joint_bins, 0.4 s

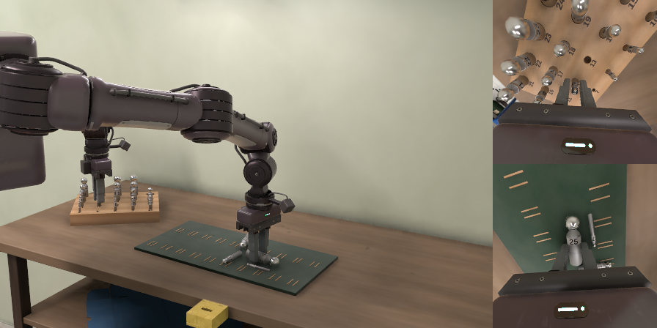R joints 82 13 -109 49 -70 7 26, 602 -155 25, -1 0 -100, -98 -20 1, 24. L joints 99 68 -123 99 -65 0 -65, 436 373 58, -1 0 -100, -9 -100 0, 19. Torso joints 810. Base. Camera -215 -1150 586, 60 76 -25, 79 -61 2

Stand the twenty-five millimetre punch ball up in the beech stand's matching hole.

129 129 129 130 127 127 129 1 129 129 128 129 127 128 128 43 128 128 128 128
